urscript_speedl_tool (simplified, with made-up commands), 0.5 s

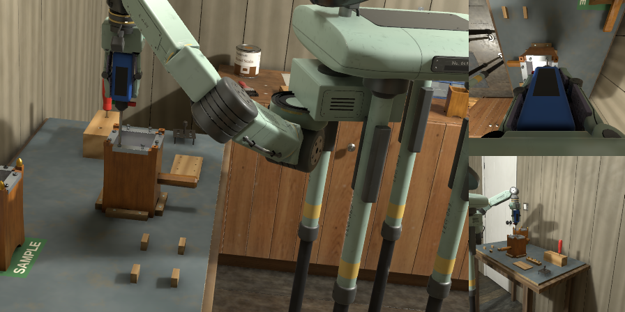R -193 493 1472, 0 99 11, -100 0 3, 41. Base. Camera 816, 4 39 92, 99 -10 0

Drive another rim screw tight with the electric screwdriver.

speedl(in_tool([0.001, -0.001, 0.000, 0.00, 0.00, 0.00]), a=5)
rq_move(195)
set_base([0.000, 0.000, 0.000])
